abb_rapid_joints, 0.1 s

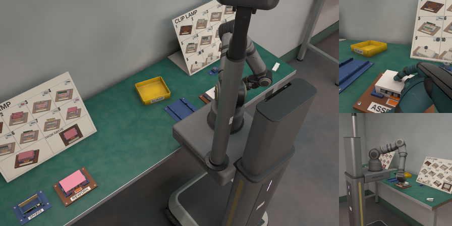R joints 38 64 -39 117 -97 -92 57, 237 -170 38, 3 71 -70, 100 -1 3, 47, tips 13 -1 104, 18 81 105, 5 36 62. Torso joints 579. Base. Camera -496 701 1252, 51 -39 -77, -61 -79 -1
MoveAbsJ [37.9,64.3,-38.8,117.1,-97.5,-92.0,57.4], vmax, fine, tool0;
g_MoveTo 47.4;
Set_thumb [12.7,-1.4,104.4];
Set_index [17.9,80.7,105.3];
Set_middle [5.2,36.4,62.0];
Set_torso [578.5];
Set_base [0.0,0.0,0.0];

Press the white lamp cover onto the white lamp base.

MoveAbsJ [36.8,64.6,-38.6,117.3,-97.1,-90.4,58.3], vmax, fine, tool0;
g_MoveTo 46.4;
Set_index [8.8,78.6,105.0];
Set_middle [5.2,36.4,62.1];
Set_torso [577.6];
Set_base [0.3,0.1,0.0];
